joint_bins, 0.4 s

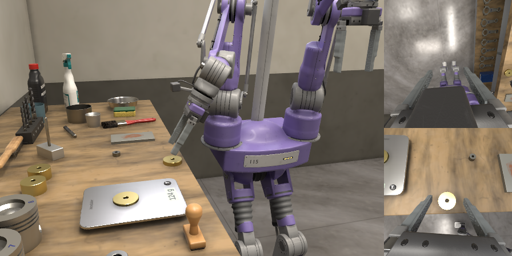R joints 27 -14 116 -26 74 -105, 232 -430 55, -5 -50 -87, -99 11 0, 80. L joints -25 10 64 -3 83 25, 414 -8 286, 0 0 -100, 0 -100 0, 80. Torso joints 291. Camera 1101 -592 383, -93 23 -30, 24 97 0

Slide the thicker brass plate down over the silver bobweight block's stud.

128 130 132 128 128 128 254 128 128 128 128 128 128 255 128
